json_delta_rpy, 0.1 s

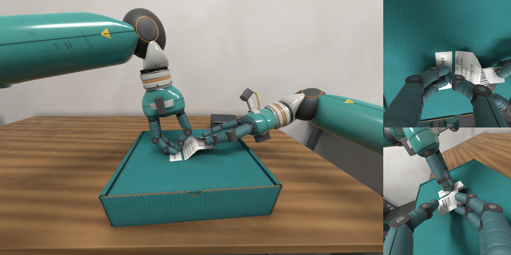R 476 -46 923, -6 94 -35, 94 -7 -34, 26, tips 0 -23 145, 12 21 146, -12 20 146. L 476 41 900, 3 -17 -98, 7 -98 18, 0, tips 0 5 144, 12 -3 146, -12 -5 146. Base. Head 0 24. Camera 200 0 1075, 91 0 -40, 0 -100 0

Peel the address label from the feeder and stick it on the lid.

{"right": {"position": {"x": -3.3, "y": -0.5, "z": 0.0}, "grip": 0.20}}
